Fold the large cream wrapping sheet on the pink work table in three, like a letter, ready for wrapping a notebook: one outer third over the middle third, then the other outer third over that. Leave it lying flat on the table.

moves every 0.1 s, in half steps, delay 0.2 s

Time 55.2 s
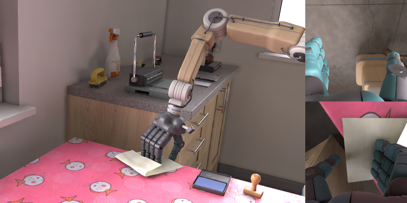C517 R525651572480597484424475440085t500444681i543556683m514556683r486556683l457556683e570521623 L697651384500600501407500538157t500597680i543407683m514407683r486407683l457407683e734581458

R502506505498502506500t500520498i500489500m500489500r500489500l500489500
R502506505496504505500i500489500m500489500r500489500l500489500
R503506508496504505500t500517497i500487499m500487499r500487499l500487499
R503506508496502505500t500509498i500488499m500488499r500488499l500488499
R505506509496502505500t500491501i500495500m500495500r500495500l500495500
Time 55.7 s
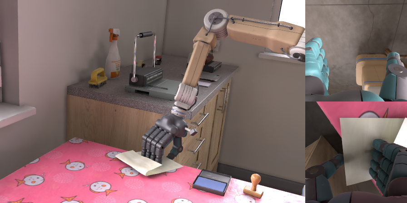C517 R524652571472594478426465442063t500460679i543549683m514549683r486549683l457549683e571523625 L697651384500600501407500538157t500597680i543407683m514407683r486407683l457407683e734581458

R505502509503504499500t500490503i500497501m500497501r500502501l500502501
R503496508512504485500t500499502i500500501m500500501r500500501l500500501
R500490506520504476500t500507500i500498500m500498500r500498500l500498500
R499488502522502472500t500513498i500495500m500495500r500495500l500495500
R497488501522502470500t500519495i500492499m500492499r500492499l500492499
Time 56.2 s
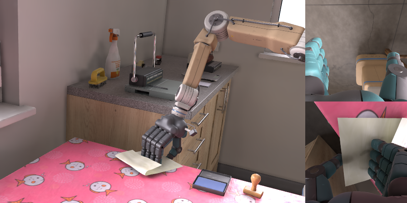C517 R523652571472594479426465443061t500460680i543546683m514546683r486546683l457546683e572525627 L697651384500600501407500538157t500597680i543407683m514407683r486407683l457407683e734581458

R499490502524502471500t500519495i500491499m500491499r500491499l500491499
R501492503525502469500t500516496i500491499m500491499r500491499l500491499
R502494505525500469500t500509499i500492500m500492500r500492500l500492500
R502496505525500469500t500504500
R501498503525502469500t500500501i500495500m500495500r500495500l500495500
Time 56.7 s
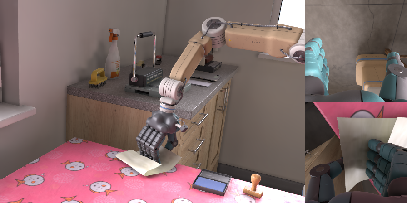C517 R521647569497600497421496439030t500482675i543537682m514537682r486537682l457537682e569535623 L697651384500600501407500538157t500597680i543407683m514407683r486407683l457407683e734581458

R504500500522504470500t500498502
R510504495514506480500t500496503i500499501m500499501r500499501l500499501
R516508493508512490500t500498502i500499501m500499501r500499501l500499501
R518510488504520495500i500499501m500499501r500499501l500499501
R518510481501526496500t500504500i500498501m500498501r500498501l500498501
